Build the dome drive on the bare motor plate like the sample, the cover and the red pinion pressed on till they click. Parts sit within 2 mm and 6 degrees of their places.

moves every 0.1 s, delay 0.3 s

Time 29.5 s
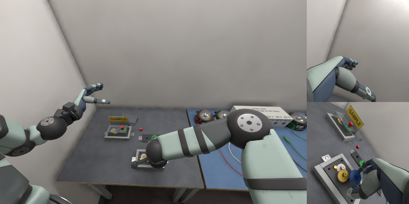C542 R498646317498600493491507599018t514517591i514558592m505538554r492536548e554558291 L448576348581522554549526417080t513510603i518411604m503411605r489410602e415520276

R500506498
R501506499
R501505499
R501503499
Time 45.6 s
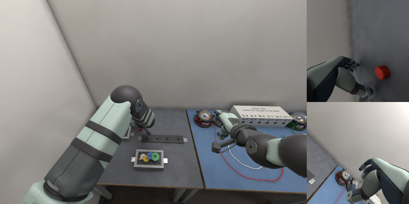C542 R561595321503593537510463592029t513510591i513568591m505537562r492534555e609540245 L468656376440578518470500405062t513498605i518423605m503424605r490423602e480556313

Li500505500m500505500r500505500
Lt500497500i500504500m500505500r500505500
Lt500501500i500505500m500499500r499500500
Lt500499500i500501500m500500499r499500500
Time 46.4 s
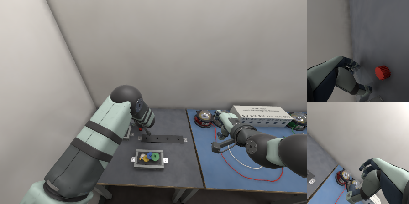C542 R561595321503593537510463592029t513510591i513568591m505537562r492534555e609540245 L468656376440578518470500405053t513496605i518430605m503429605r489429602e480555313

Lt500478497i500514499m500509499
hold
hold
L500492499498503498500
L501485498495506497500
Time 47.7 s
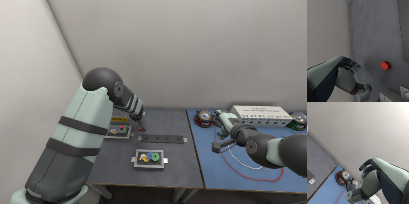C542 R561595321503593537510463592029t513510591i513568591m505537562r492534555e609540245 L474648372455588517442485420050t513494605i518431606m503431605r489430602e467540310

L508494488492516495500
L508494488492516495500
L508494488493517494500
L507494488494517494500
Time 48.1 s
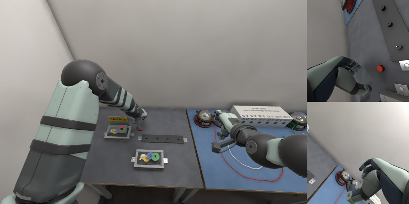C542 R562595321503593537510463592029t513510591i513568591m505537562r492534555e609540245 L478645367465593515423481438050t513494605i518431606m503431605r489430602e459536309

L506494487494517495500
L506494487494517495500
L506495486495517494500
L505495486495517494500
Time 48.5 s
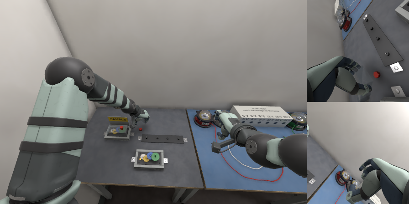C542 R562595321503593537510463592029t513510591i513568591m505537562r492534555e609540245 L482643362477596513409483462050t513494605i518431606m503431605r489430602e452535309

L505495486496517494500
L505495486496517494500
L505496485497517494500
L504496485498518494500
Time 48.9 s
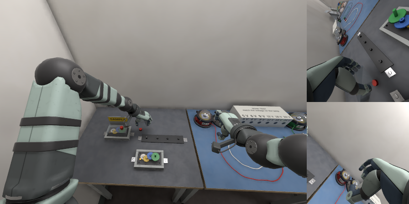C542 R562595321503593537510463592029t513510591i513568591m505537562r492534555e609540245 L485640357488599510401490488050t513494605i518431606m503431605r489430602e446536310

L503496485498518494500
L503496485498517494500
L503496484499518493500
L502496485500518493500
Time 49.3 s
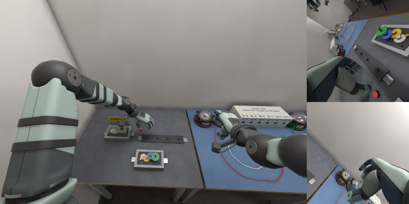C542 R562595321503593537510463592029t513510591i513568591m505537562r492534555e609540245 L487639350500600508401499514050t513494605i518431606m503431605r489430602e443538311

L501496485500517494500
L501496484500517494500
L500497484501517493500
L500497483502518493500
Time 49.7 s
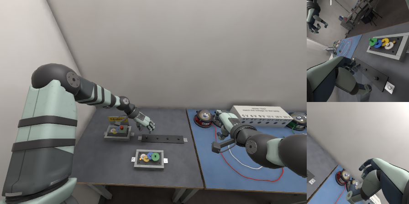C542 R562595321503593537510463592029t513510591i513568591m505537562r492534555e609540245 L489637344512599506409509540050t513494605i518431606m503431605r489430602e441541312

L500497484502517493500
L499497484503517493500
L498497484504517493500
L498497483504517493500
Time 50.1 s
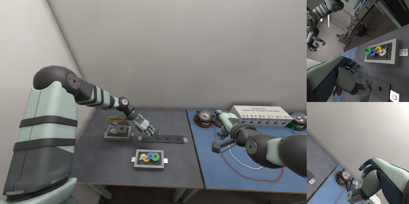C542 R562595321503593537510463592029t513510591i513568591m505537562r492534555e609540245 L489636337524597504424516562050t513494605i518431606m503431605r489430602e440542313

L498497483504517493500
L497498483504517493500
L496499484505517492500
L496499484506516492500e502500500
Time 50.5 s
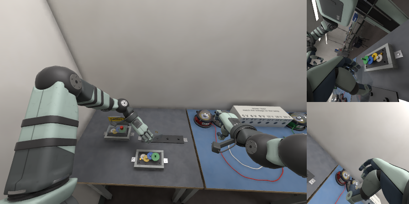C542 R562595321503593537510463592029t513510591i513568591m505537562r492534555e609540245 L489635331535594502444519580050t513494605i518431606m503431605r489430602e441542313

L496499484506516493500
L495499484506516493500
L494499484507516492500
L494500485508515492500
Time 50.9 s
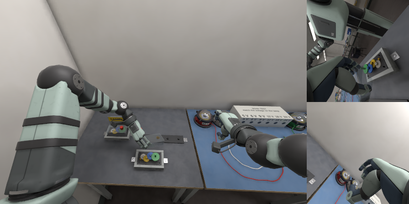C542 R562595321503593537510463592029t513510591i513568591m505537562r492534555e609540245 L487634324546589499467517593050t513494605i518431606m503431605r489430602e443541313

L493502485508515492500
L493503486508514492500
L494505488507512493500
L496505492506510495500
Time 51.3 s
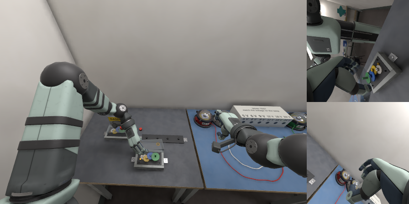C542 R562595321503593537510463592029t513510591i513568591m505537562r492534555e609540245 L485634318556583497491509599050t513494605i518431606m503431605r489430602e448539312

L497503495504506497500
hold
hold
hold
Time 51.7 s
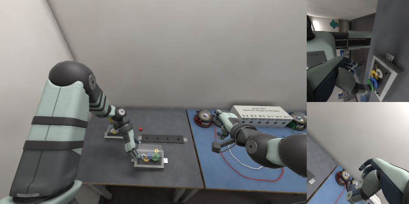C542 R562595321503593537510463592029t513510591i513568591m505537562r492534555e609540245 L483636314562578496506500600050t513494605i518431606m503431605r489430602e452538311

hold
hold
L501500499
hold
Lt499476497i499512498m501508498
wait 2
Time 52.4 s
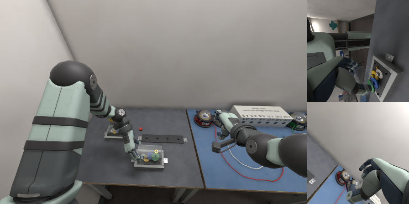C542 R562595321503593537510463592029t513510591i513568591m505537562r492534555e609540245 L484636314562578496506500600050t513494605i518431606m503431605r489430602e453538311

L498500498499499498500
L496501498499499497500
L496505498
L498509499500500499500
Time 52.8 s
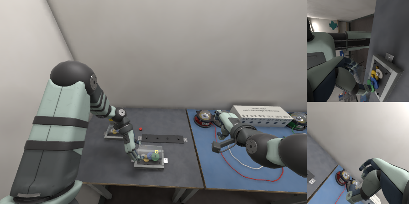C542 R562595321503593537510463592029t513510591i513568591m505537562r492534555e609540245 L484636314562578496506500600050t513494605i517431605m504431605r489430602e452539312

L500512499
L500514499
L500512499
L500510499
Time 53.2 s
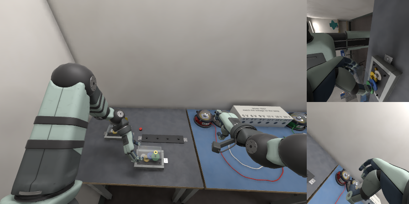C542 R562595321503593537510463592029t513510591i513568591m505537562r492534555e609540245 L483639314564576496505501600050t513494605i517431605m504431605r489430602e451542314

L500508499
L499508499
L499507499
L500506499
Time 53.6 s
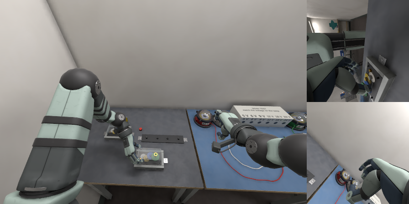C542 R562595321503593537510463592029t513510591i513568591m505537562r492534555e609540245 L483644314564576496505501600050t513494605i517431605m504431605r489430602e452546316

L500504499
L500503499
L500502499
hold
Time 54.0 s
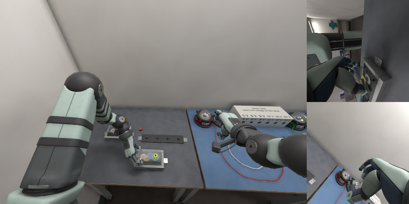C542 R562595321503593537510463592029t513510591i513568591m505537562r492534555e609540245 L483647314564576496505501600050t513494605i517431605m504431605r489430602e452548317

hold
L500502499t501472495i500514498m500509498r501504499
L500505499t502465492i500519497m500511497r501505499
L501506499t502464492
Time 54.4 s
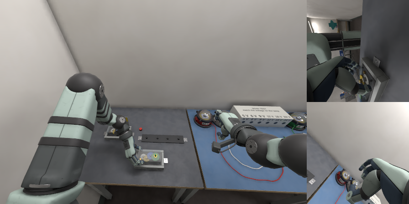C542 R562595321503593537510463592029t513510591i513568591m505537562r492534555e609540245 L483648314565576496505501600050t513494605i517431605m504431605r489430602e453549317

L502507499r500505500
L502508499
L502509499t503464492i500519497m500511499
L503509499
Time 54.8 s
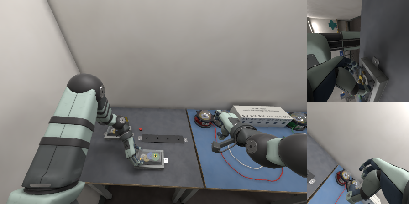C542 R562595321503593537510463592029t513510591i513568591m505537562r492534555e609540245 L483649314565576496505501600050t512494604i517432605m503431604r489431602e453550318

L503509499
hold
hold
hold
L502503499
